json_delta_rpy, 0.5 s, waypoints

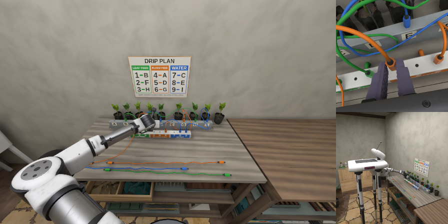R 845 107 922, 71 0 -71, -2 -100 -3, 15. Base. Head 0 34. Camera 259 0 1435, 82 0 -57, 0 -100 0

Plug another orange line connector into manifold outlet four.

{"arm": {"position": {"x": 6.6, "y": -2.4, "z": -35.6}, "rotation": {"roll": -0.3, "pitch": 0.0, "yaw": 0.2}, "grip": 0.00}, "base": {"forward": -0.1, "left": 0.1, "turn_left": 0.0}, "head": {"pan": 0.1, "tilt": 0.1}}
